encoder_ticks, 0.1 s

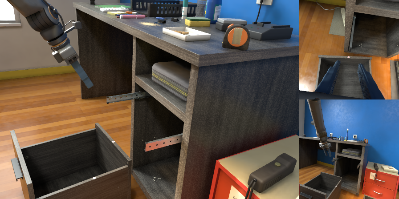R joints -28 24 114 -39 21 62, 746 243 566, 48 0 -88, 0 -100 0, 45. Torso joints 237. Camera 521 -673 927, 44 80 -42, 89 -46 5
1732,2317,3342,1606,2285,2749,45,237

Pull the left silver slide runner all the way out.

1730,2306,3346,1622,2294,2734,45,237
